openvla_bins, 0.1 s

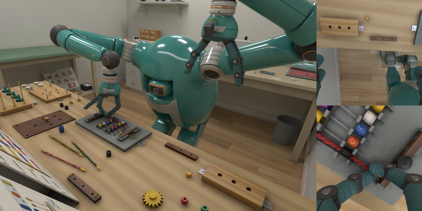R -216 35 868, -12 92 38, -99 -10 -9, 40, tips 0 -1 141, 12 8 143, -12 104 128. L 147 -86 539, -4 91 42, -80 -28 53, 126, tips 0 75 145, 12 -74 147, -12 -74 147. Base. Camera 434, 4 -91 -42

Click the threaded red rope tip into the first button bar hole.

127 128 128 128 128 128 51 128 128 128 128 128 128 128 128 128 128 128 128 128 128 128 255 128 128 128 128 128 128 128 128 128 128 128 128
